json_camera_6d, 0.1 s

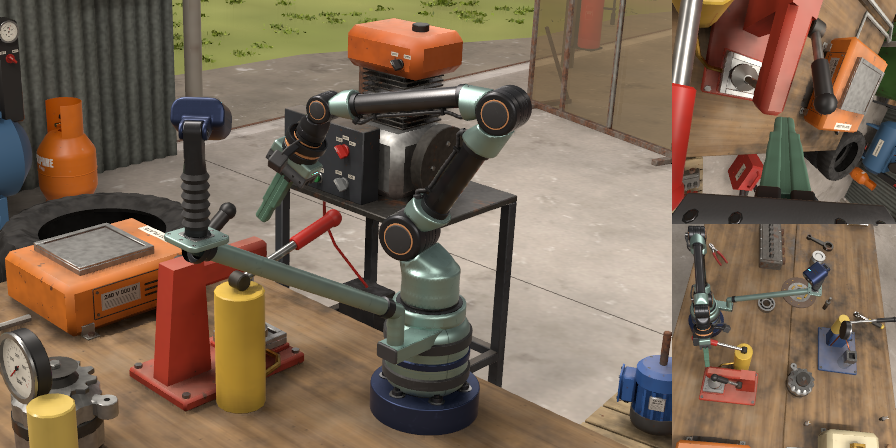R -119 -19 1879, -44 70 56, -72 -65 24, 0. Camera 924, 2 -93 -36
{"arm": {"position": [-0.119, -0.019, 1.879], "rotation": [-0.534, 0.295, -0.793, -0.721, -0.648, 0.244], "gripper": 0.000}}

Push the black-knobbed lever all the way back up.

{"arm": {"position": [-0.143, -0.013, 1.900], "rotation": [-0.541, 0.290, -0.790, -0.675, -0.709, 0.203], "gripper": 0.000}}
